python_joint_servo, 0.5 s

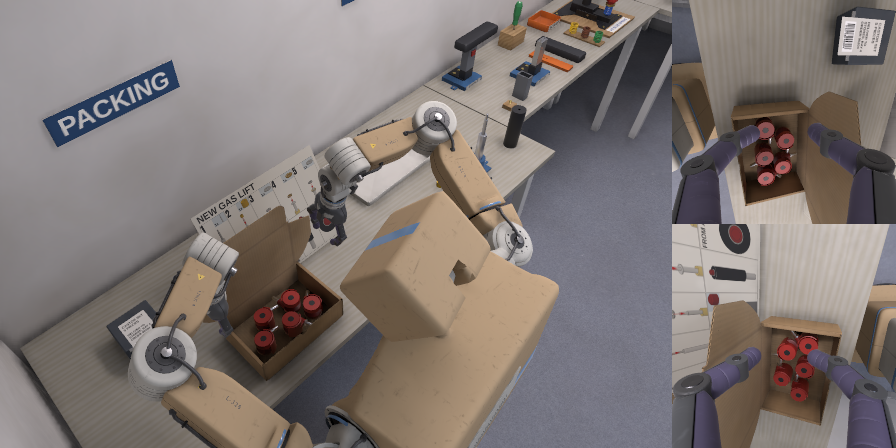R joints 121 24 -103 102 -82 12 -8, 443 -199 270, 24 -2 -97, -97 8 -24, 44, tips 0 -30 146, 0 31 146. L joints 118 16 -101 89 -82 12 -21, 471 152 271, 24 -2 -97, 97 -8 25, 46, tips 0 31 146, 0 -31 147. Torso joints 475. Base. Camera -166 434 1276, 45 -50 -74, -77 -64 -4
right.servo_j([2.118, 0.417, -1.799, 1.782, -1.424, 0.213, -0.142])
right.gripper.move(0.044)
right.move_thumb(0.000, -0.030, 0.146)
right.move_index(0.000, 0.031, 0.146)
left.servo_j([2.057, 0.273, -1.756, 1.549, -1.426, 0.209, -0.373])
left.gripper.move(0.046)
left.move_thumb(0.000, 0.031, 0.146)
left.move_index(0.000, -0.031, 0.147)
torso.move(0.475)
base.move(0.000, 0.000, 0.000)

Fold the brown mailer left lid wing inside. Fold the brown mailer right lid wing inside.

right.servo_j([2.175, 0.332, -2.025, 1.526, -1.263, 0.314, -0.304])
right.gripper.move(0.022)
right.move_thumb(0.000, -0.021, 0.146)
right.move_index(0.000, 0.019, 0.147)
left.servo_j([2.099, 0.087, -2.015, 1.180, -1.249, 0.397, -0.562])
left.gripper.move(0.016)
left.move_thumb(0.000, 0.015, 0.143)
left.move_index(0.000, -0.011, 0.142)
